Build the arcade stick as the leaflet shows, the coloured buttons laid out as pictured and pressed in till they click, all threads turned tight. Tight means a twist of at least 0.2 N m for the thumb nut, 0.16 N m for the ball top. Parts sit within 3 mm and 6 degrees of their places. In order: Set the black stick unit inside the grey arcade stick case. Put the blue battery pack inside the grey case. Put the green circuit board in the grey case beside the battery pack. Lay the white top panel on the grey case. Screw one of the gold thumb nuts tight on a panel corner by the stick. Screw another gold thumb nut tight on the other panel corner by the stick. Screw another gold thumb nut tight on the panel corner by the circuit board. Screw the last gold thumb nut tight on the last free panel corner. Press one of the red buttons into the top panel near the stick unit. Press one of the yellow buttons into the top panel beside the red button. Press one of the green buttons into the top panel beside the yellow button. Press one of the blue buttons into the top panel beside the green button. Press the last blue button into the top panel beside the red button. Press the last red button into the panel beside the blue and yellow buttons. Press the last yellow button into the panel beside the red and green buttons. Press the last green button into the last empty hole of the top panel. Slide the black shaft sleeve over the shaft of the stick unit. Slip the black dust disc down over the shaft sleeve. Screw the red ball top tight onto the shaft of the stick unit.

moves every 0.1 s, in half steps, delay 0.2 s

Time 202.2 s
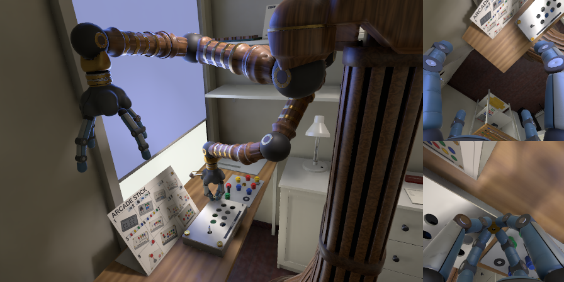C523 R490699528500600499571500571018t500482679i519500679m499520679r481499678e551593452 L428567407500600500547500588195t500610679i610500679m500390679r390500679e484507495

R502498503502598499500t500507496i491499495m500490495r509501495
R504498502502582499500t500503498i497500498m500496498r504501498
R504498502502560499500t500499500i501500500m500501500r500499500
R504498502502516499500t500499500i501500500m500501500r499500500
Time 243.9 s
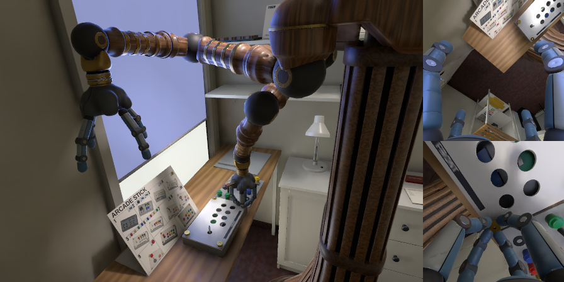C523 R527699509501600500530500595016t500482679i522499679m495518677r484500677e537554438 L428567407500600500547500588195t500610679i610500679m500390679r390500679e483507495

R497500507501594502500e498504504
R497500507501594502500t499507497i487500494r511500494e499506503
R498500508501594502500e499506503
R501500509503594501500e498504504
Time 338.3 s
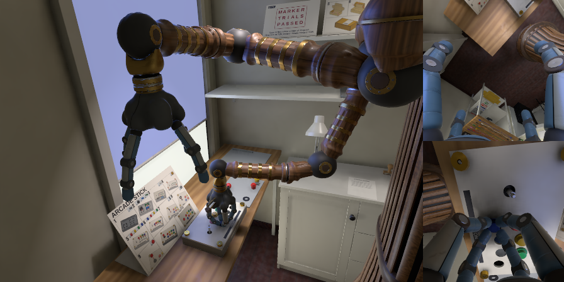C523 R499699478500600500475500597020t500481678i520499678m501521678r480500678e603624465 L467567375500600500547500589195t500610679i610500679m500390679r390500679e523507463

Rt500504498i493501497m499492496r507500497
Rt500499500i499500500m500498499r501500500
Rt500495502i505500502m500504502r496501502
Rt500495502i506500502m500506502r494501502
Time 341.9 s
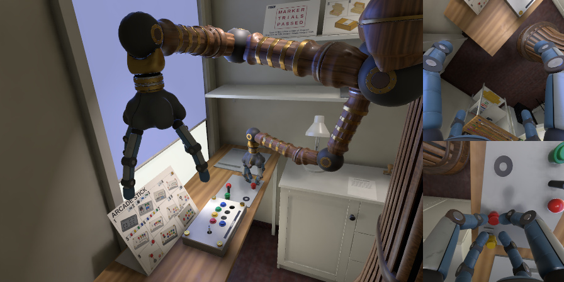C523 R549699563500600499457501590036t500472679i528500679m500528679r472500679e623633490 L467566376500600500547500589195t500610679i610500679m500390679r390500679e523507463

hold
R500510500
R500524500
R500528500
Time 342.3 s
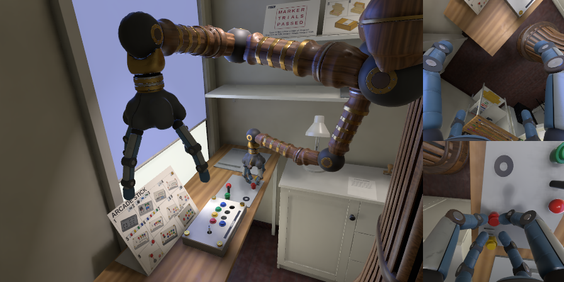C523 R549699563500600500457500590036t500472679i528500679m500528679r472500679e624633490 L467566375500600500547500589195t500610679i610500679m500390679r390500679e523507463

R502524499
R502514499
hold
hold
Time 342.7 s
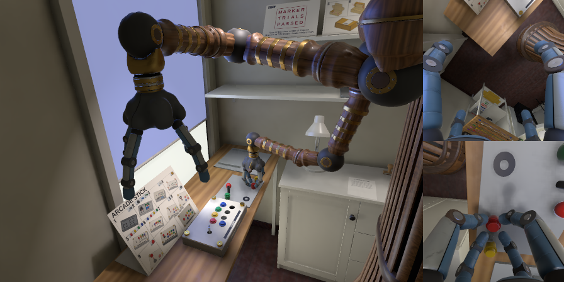C523 R549705563500600500457500590036t500472679i528500679m500528679r472500679e624633490 L467567375500600500547500589195t500610679i610500679m500390679r390500679e523507463

Rt500502500i497500500m500497500r502500500
Rt500505500i495500500m500494500r505500500
Ri495500500
Rt500505500i494500500m500494500r505500500
Rt500505500i494500500m500494500r505500500
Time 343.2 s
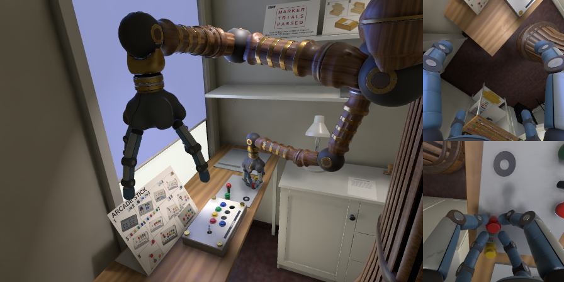C523 R549705563500600500457500590032t500474679i526500679m500526679r473500679e624633490 L467566375500600500547500589195t500610679i610500679m500390679r390500679e523507463

Rt500499500i499500499m500499499r505500500
Rt500502498i495500497m500495497r504500498
Rt500505497i491500495m500491495r507500496
Ri492500496
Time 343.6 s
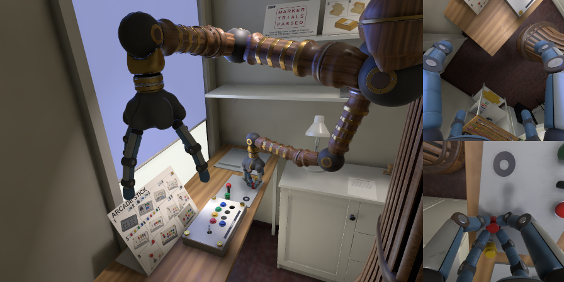C523 R548705563500600500457500590025t500477680i522500680m500522680r477500680e624633490 L467566375500600500547500589195t500610679i610500679m500390679r390500679e523507463

Rm500494497
Rt500505498m500493497r506500497
Rt500506497i493500497m500492496r507500496
Rt500507496i492500496m500491495r508499495
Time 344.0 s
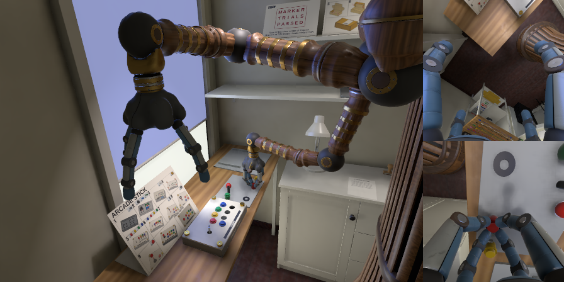C523 R549705563500600500457500590021t500479678i519499678m500519678r480500678e624633490 L467567375500600500547500589195t500610679i610500679m500390679r390500679e523507463

R502496499i491500496m500491495
R502482499
R501460497
R497440488
R488428475e481496489
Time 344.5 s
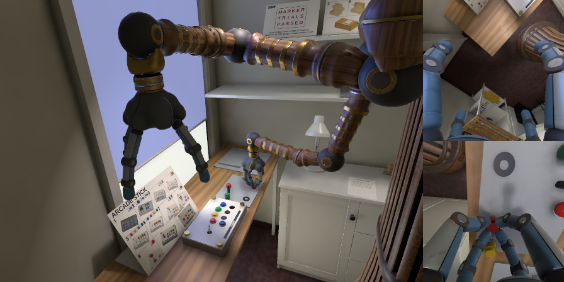C523 R548703563500600500457500590020t500479678i519500678m500519678r480500677e624633490 L467567375500600500547500589195t500610679i610500679m500390679r390500679e523507463

R472438451500498500500
R457458430
R452480419
R447492415499498498500
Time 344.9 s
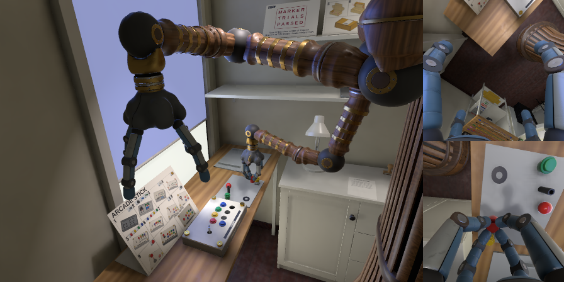C523 R545690558499600500457499590020t500479678i519500678m499519678r480500677e623633488 L467566375500600500546500589195t500610679i610500679m500390679r390500679e523507463

R447498415
R449498414i491499496m502491496
R449498414498498501500
R449498414
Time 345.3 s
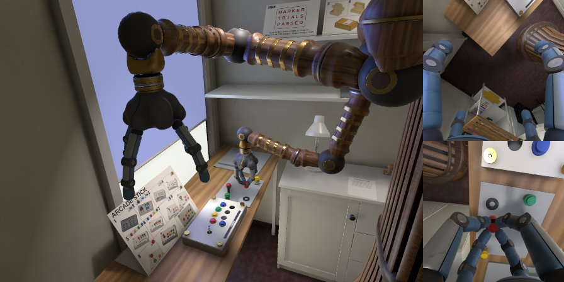C523 R533687540500600500456500590020t500479678i519500678m499519678r480500677e621632484 L467567375500600500546500589195t500610679i610500679m500390679r390500679e523507463

R449498414e464488469
R449498414500498500500
R448498412
R447498415498498501500
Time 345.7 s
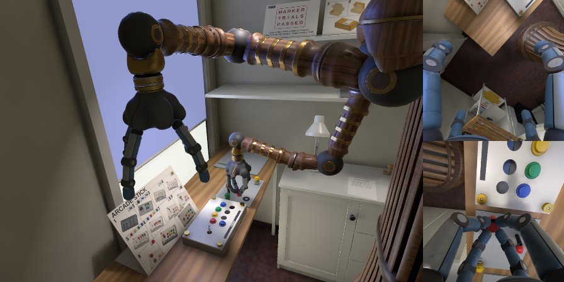C523 R521687521500600500455500589020t500479678i519499678m500519678r480500677e617631479 L467567375500600500547500589195t500610679i610500679m500390679r390500679e523507463

R448498417498498501500
R451500417
R457504425
R463508438499498503500
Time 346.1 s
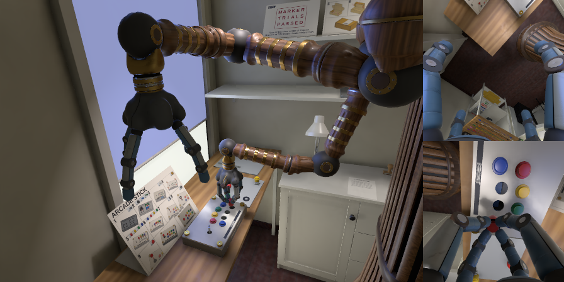C523 R509688502500600500454500589020t500479678i519499678m500519678r480500677e609628473 L467567375500600500547500589195t500610679i610500679m500390679r390500679e523507463

R480518463
R497526488
R503520501
hold
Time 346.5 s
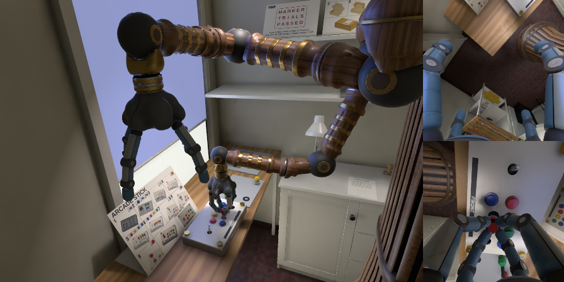C523 R501690489500600500453500588020t500479678i519499678m500519678r480500677e603625468 L467567375500600500547500589195t500610679i610500679m500390679r390500679e523507463

hold
Rt500508496i490499495m501492496r507498497
R503500501
R504512502
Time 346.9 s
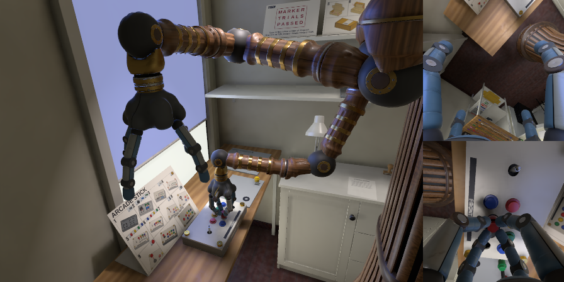C523 R500693489500600500453500588020t500479678i519499678m500519678r480500677e604625469 L467567375500600500547500589195t500610679i610500679m500390679r390500679e523507463

R505522504
R504526502
R503528501
R503522501
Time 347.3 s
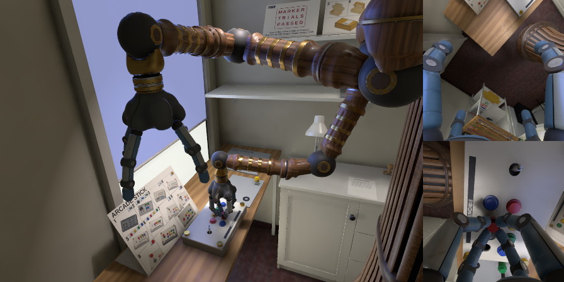C523 R500695489500600500453500588020t500479678i519499678m500519678r480499677e604625469 L467567375500600500546500589195t500610679i610500679m500390679r390500679e523507463

R503516501
hold
hold
R504506499
